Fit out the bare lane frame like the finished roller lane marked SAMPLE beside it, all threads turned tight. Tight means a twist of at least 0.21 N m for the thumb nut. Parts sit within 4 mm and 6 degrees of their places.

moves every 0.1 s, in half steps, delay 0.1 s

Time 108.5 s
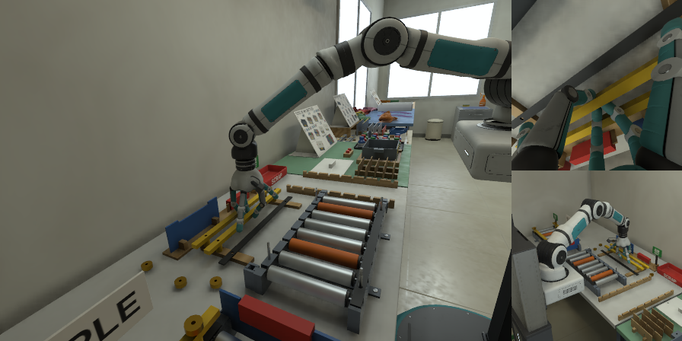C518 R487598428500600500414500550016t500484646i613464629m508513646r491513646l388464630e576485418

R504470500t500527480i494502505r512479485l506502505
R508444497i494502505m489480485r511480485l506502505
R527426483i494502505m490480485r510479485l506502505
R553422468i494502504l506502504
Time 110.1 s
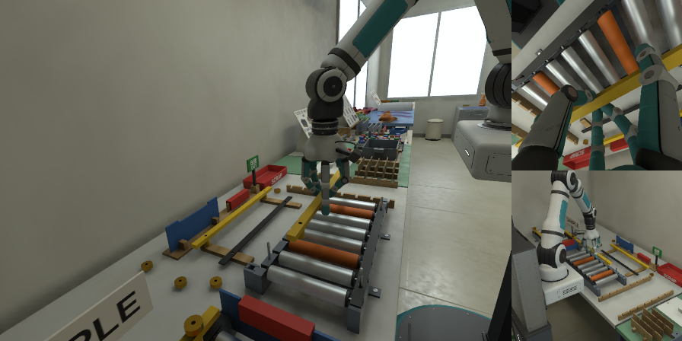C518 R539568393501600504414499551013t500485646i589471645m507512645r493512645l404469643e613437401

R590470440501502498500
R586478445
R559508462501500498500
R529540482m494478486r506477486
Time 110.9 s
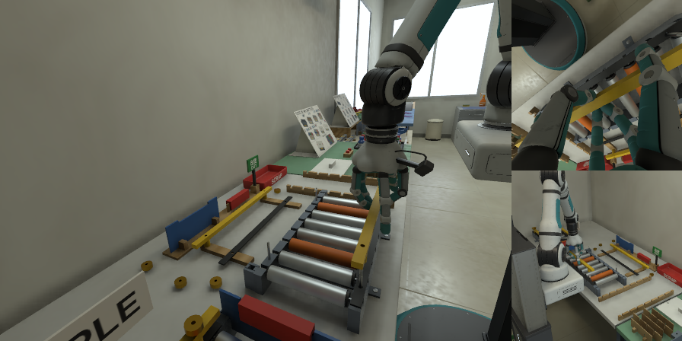C518 R561572378503600506414499551013t500484646i589471645m507512645r493512645l404469643e623432396

Rt500528479m495478486r505477486
R502496501
hold
R504504500m496478487
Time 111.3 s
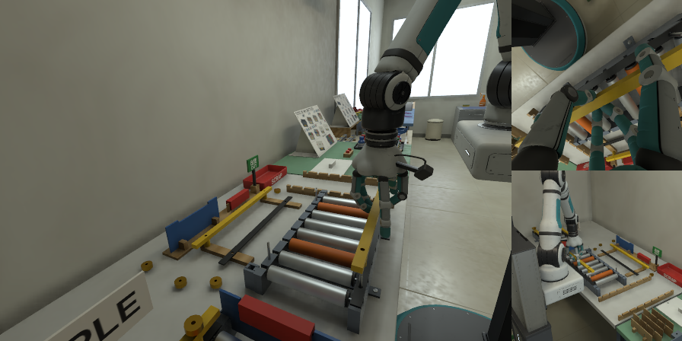C518 R561573378503600506414499551013t500484646i589471645m507512645r493512645l404469643e622433396

R506512500
R504514500
R502510501r504477486
R499508502
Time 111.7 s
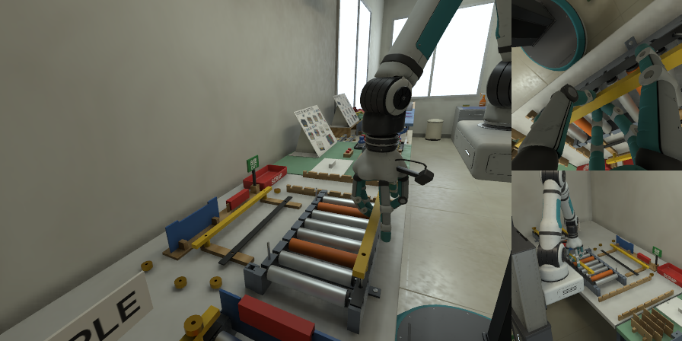C518 R562576378503600506414499551013t500484646i589471645m507512645r493512645l404469643e621434395

R498508504
Rm497478487r503477487
hold
hold
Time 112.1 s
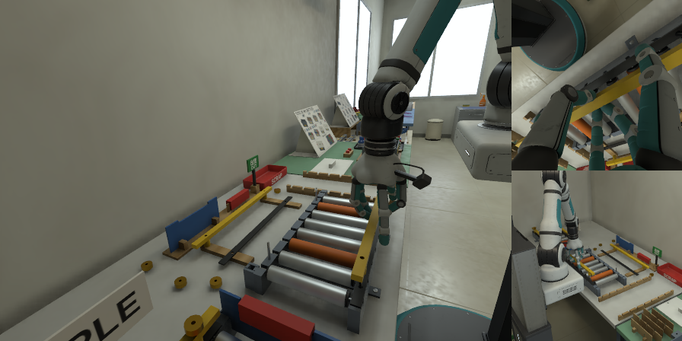C518 R561577379503600506414500551013t500484646i589471645m507512645r492512645l404469643e619435395

R501500503496500498500
R498504504494498498500
R499506502494498500500t500528478m498478487r502477486
R504504502
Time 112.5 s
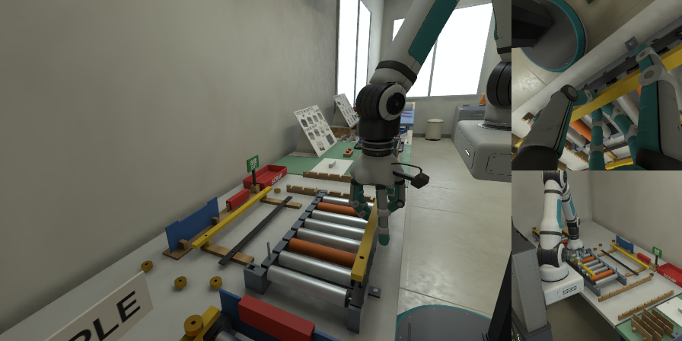C518 R561578379504600503414502551013t500484646i589471645m507512645r492512645l404469643e618435395

R506502500497500501500
R506502500497500501500
R504500500497500501500m499478488r501477487
R504500502
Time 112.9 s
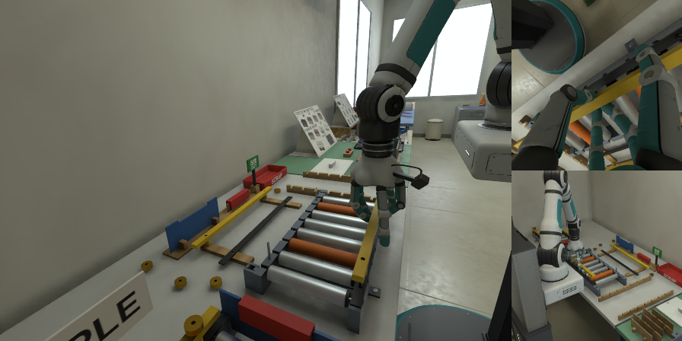C518 R561579379503600501414502550013t500484645i589471645m507511645r492511645l404469643e618435396

hold
hold
R502498501
R500500500503500499500
R499502502t500529478m500478488r500478488
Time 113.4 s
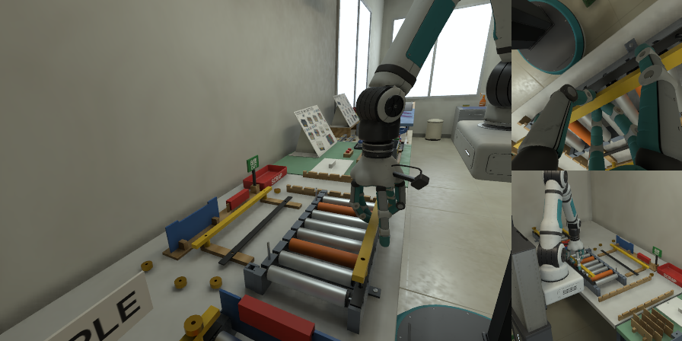C518 R561580379503600501414502550013t500484645i589471645m508511645r492511645l404469643e618435396

R501502503
R503500503500500500500
R504500500
R501500498503500499500
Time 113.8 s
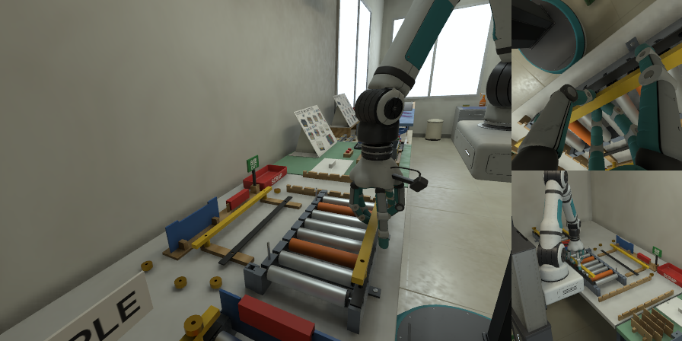C518 R561581379504600502414502551013t500484645i589471645m508511645r492511645l404469643e617436395

R498500499
R501500498m501478489
hold
R504498500
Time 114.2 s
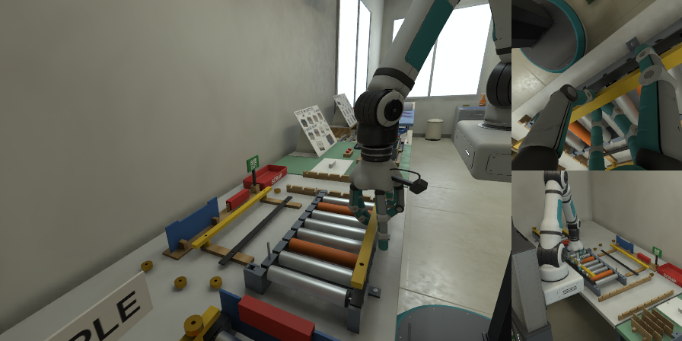C518 R561581379504600503414502551013t500484645i589471645m508511645r492511645l404469643e616436395

R504498502r499478489
hold
R501498503
hold
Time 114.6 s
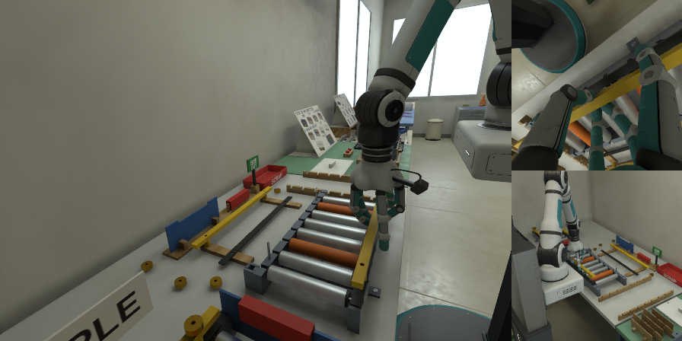C518 R561581379504600503414502551013t500484645i589471645m508511645r492511645l404469643e616436395

hold
R502500501
R501502503497500501500m502478488r498477488
R504502502
R506500500497500501500
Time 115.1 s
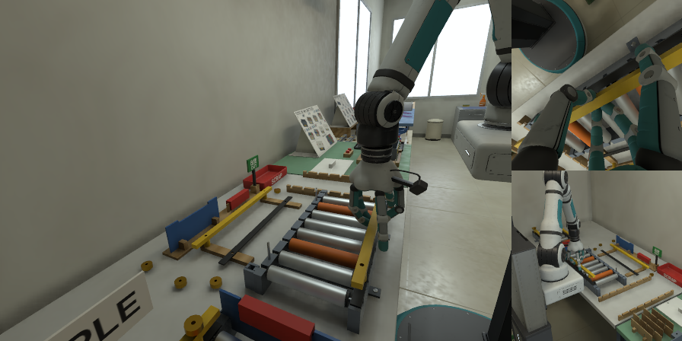C518 R561582379504600502414502551013t500484645i589471645m508511645r492511645l404469643e616437395

R504500502497500503500
R500500504t500530477m503478489
R503500503
R505502498
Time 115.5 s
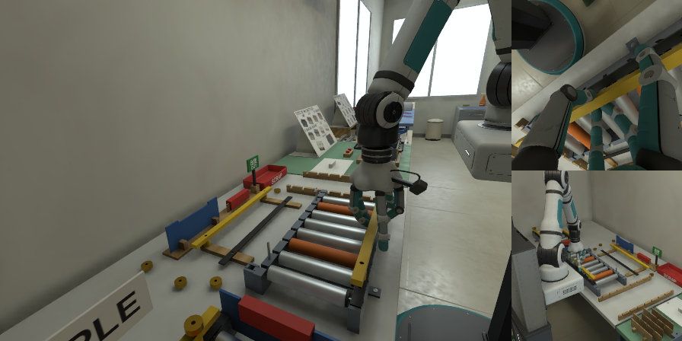C518 R561582379503600500414502551013t500484645i589471645m508511645r492511645l404469643e616436395

R505504498
R502506501
R502510501r497477489
R502514501
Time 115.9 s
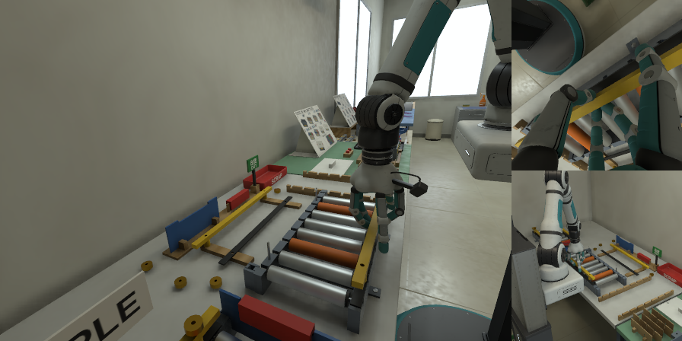C518 R561584379503600501414502551013t500484645i589471645m508511645r492511645l404469643e615437395

R502514501
R502512501
R502506501m504478490
hold
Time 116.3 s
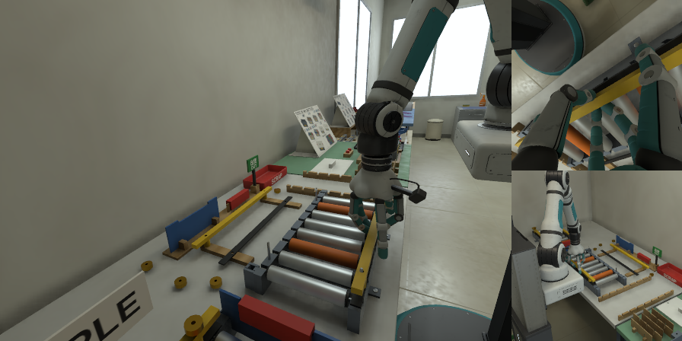C518 R561587379503600501414502551013t500484645i589471645m508511645r491511646l404469643e612439394

R502498501
hold
Rt500524484m500484492r500483492
Rt500509495m500495498r500495498
Rt500499500m501500500r499500500
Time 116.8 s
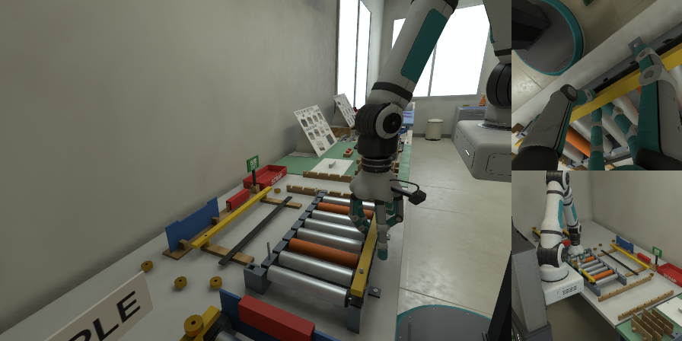C518 R561587379503600500414502551014t500484646i589471645m508512645r492511646l404469643e612439394

Rm501500500r499500500
Rm502500500r499500500
Rt500500499m502500500r499500500
Rt500498500m503502500r497502500
Rt500497499m503503499r497503499
Rr497503499
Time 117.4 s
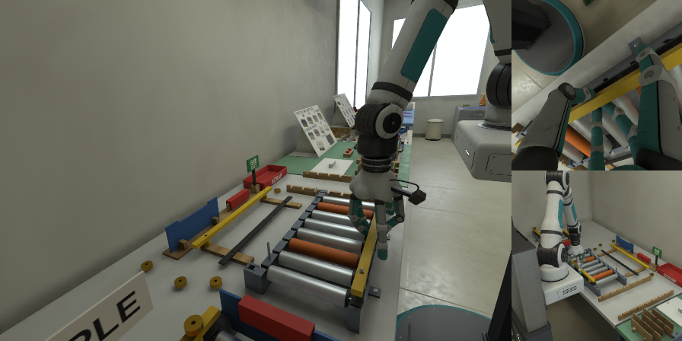C518 R561587379503600500414502551019t500481646i589471645m510514646r491513646l404469643e612439394

Rt500499500i508498496m502503500r498503500l494498496
R502494501i513496492m502502501l491497493
R500472504500496500500t500500501i513496492r499502501l488496491
R496450509499488502500t500499501i513496491m501501501l490497493
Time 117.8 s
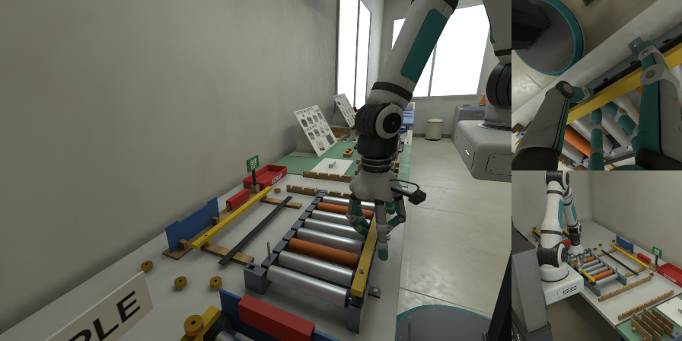C518 R561587379503600500414502551026t500478646i595469642m512517645r488517645l400468640e612439394

R482452527497464501500i511497492l491497493
R470468546498442499500i509497493
R460488555498430499500i506498495l497499497
R459502556499426502500
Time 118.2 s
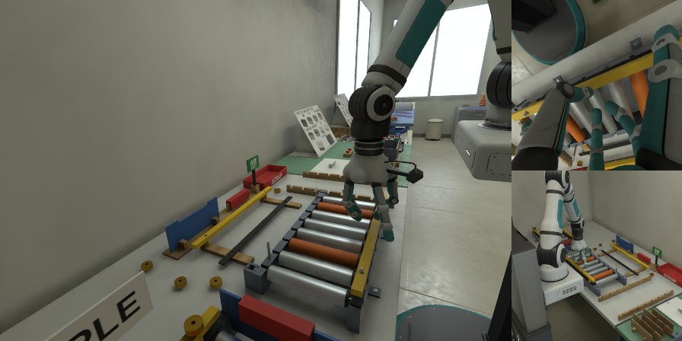C518 R557579384502600500404502528028t500478647i609465632m513518646r487518646l389464631e617435398

R460508555499424502500
R462508555499424502500
R460506555499424502500
R462508555499426502500
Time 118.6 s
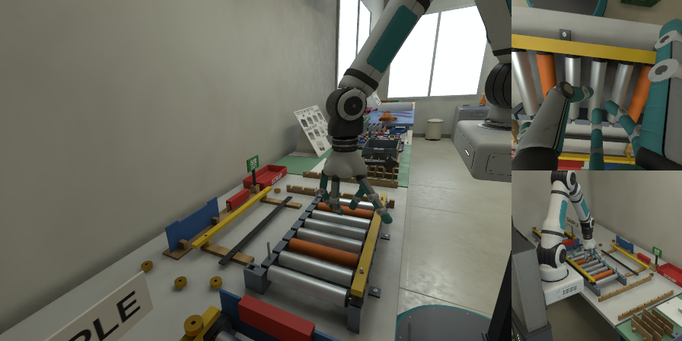C518 R548580396502600500404502474028t500478647i612464630m513518646r487518646l388464629e611438403

R462508555499426502500
R462508555500426500500
R462506555502424501500
R460506555501424503500
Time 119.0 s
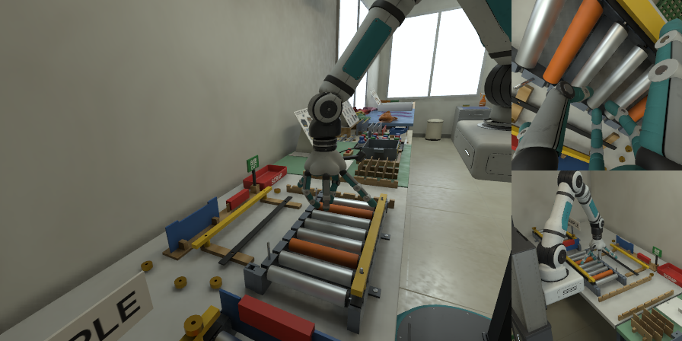C518 R539582407502600499432501427028t500478647i612464630m513518646r487518646l387464629e605442408

R462508555499426502500
R462508555499426502500
R460506555499426502500
R460506555499426502500
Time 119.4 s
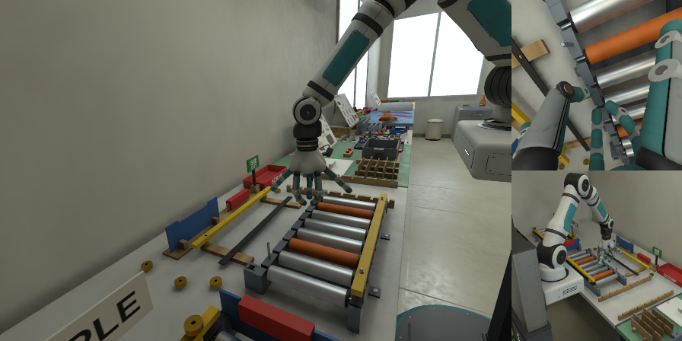C518 R530584419501600500480500402028t500478647i612464630m513518646r487518646l387464629e600447413

R462508555499426502500
R462508555501424503500
R462506555501424503500
R462506555501426503500
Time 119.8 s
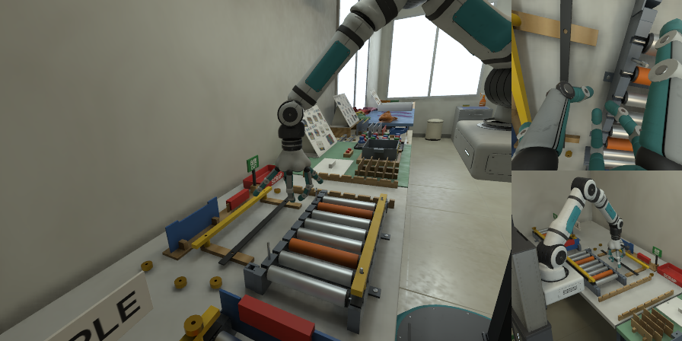C518 R521586431501600500535499406028t500478647i612464630m513518646r487518646l387464629e594453419

R462508554499428502500
R466508551500432500500
R474514537501450503500
R484518522501470503500
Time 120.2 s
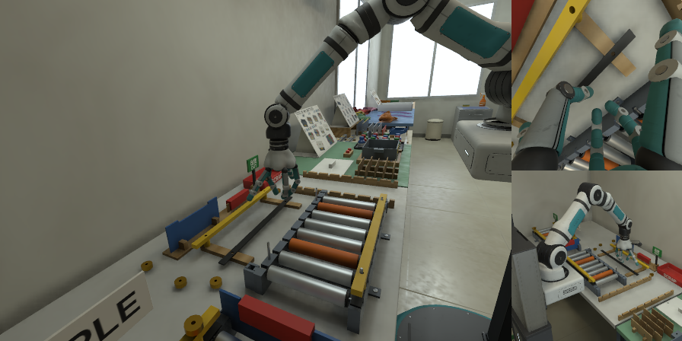C518 R513588442501600500577499437028t500478647i612464630m513518646r487518646l387464629e589461424

R495512511501486503500
hold
R502498501500500500500
R503498499
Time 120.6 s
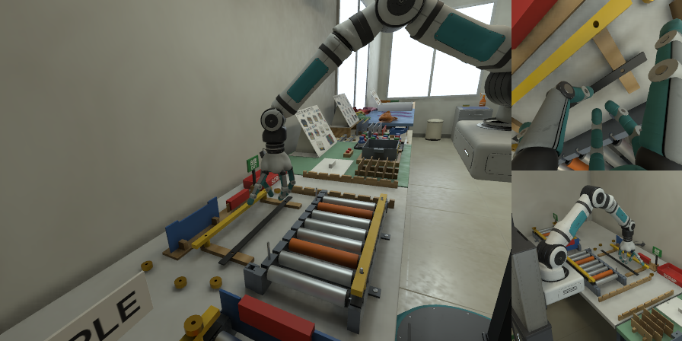C518 R510591445500600500586500448028t500478647i612464630m513518646r487518646l387464629e588464426

hold
R502498496
R492502484
R480508465
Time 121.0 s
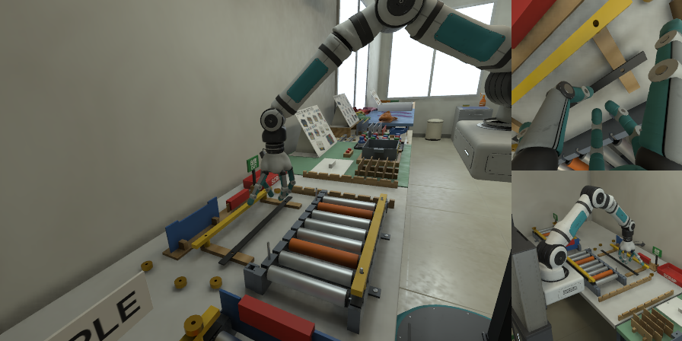C518 R510591445500600500586500448028t500478647i612464630m513518646r487518646l387464629e587464426

R470512448
R467516439
R464516437
R465520438
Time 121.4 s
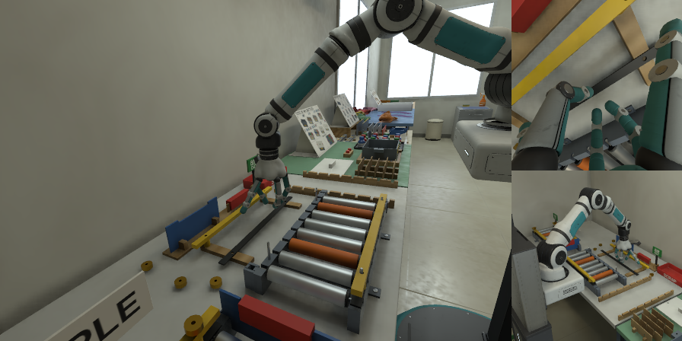C518 R504594435500600500586500448028t500478647i612464630m513518646r487518646l387464629e584468421

R472524449
R481530464
R490530483
R498526495
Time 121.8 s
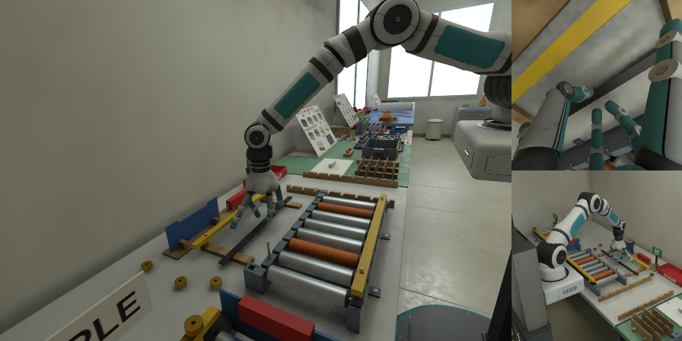C518 R497599424500600500586500448028t500478647i612464630m513518646r487518646l387464629e579476416

R502514501
hold
hold
hold
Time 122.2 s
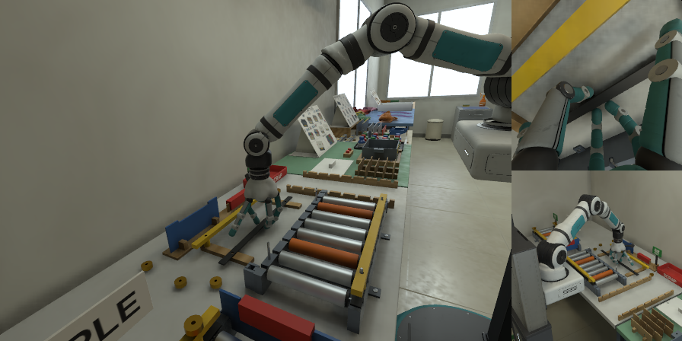C518 R497603423500600500586500448028t500478647i612464630m513518646r487518646l387464629e578478416

hold
Rt500502500r500499501
Rt500505500m498497501r502497501
Rt500505500r503496500
Rt500505500m497496500r504495500
Rt500505500m496495500r504495500
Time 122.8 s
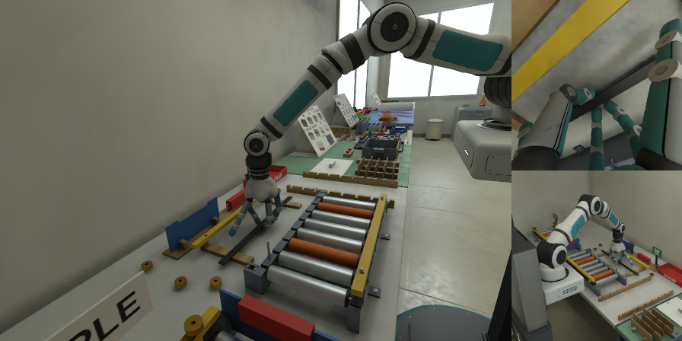C518 R497603423500600500586500448021t500482647i612464630m512516647r489515647l387464629e578478416

Rt500500499m496495500r500499500
Rt500506496m497495497r503494496
Rt500518489i497501503m492487490r509486490l505501504
Rt500528481i494502505m487481484r514480484l506502505
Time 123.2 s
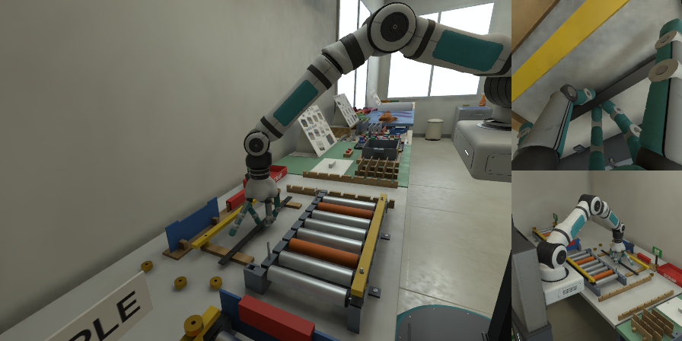C518 R497603423500600500586500448016t500483646i612464630m509513647r491513647l388464630e578478416

Rt500529479i494502505m487480483r514479483l506502505
R503494499i494502505r512479484l506502505
R511478494i494502505m490479485l506502505
R522458483499500502500i494502505r510478484l506502504
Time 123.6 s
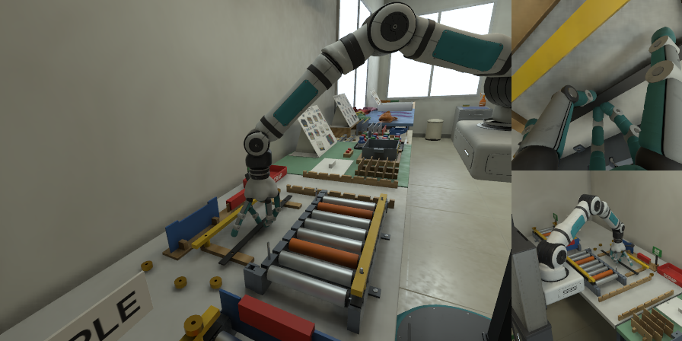C518 R497603423500600500586500448013t500485646i606466636m506513645r494513645l395466636e578478416

R540442467497500503500i494502504m491479485l506502504
R556434454i497501502r509478484l506502504
R565432449497500501500m492479485l507502504
R567434448495500502500i497501502r509477485l507502504
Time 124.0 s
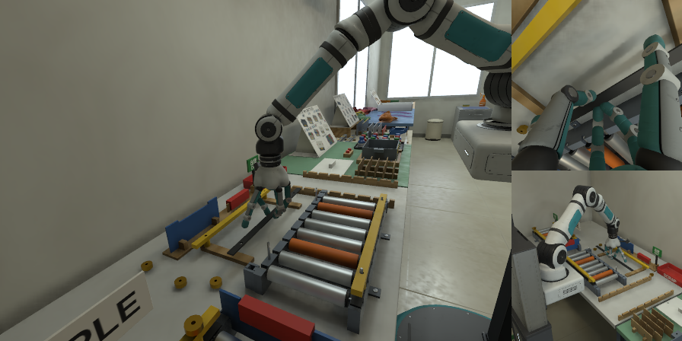C518 R506591415498600499586501448013t500485646i599468640m506512645r494512645l402468641e584465413

R565436449
R559440453496500500500m492478485r508477485l505502502
R545464465
R528488479498500499500
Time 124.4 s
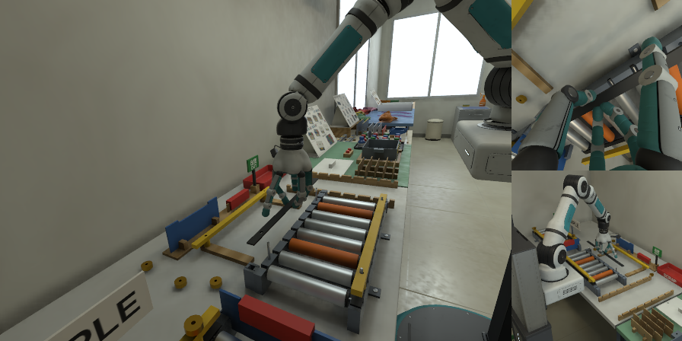C518 R519578405497600496586501448013t500485646i597469642m507512645r494512645l410471644e597450408

R515500491m493478485r507477484
hold
hold
Rm494478486
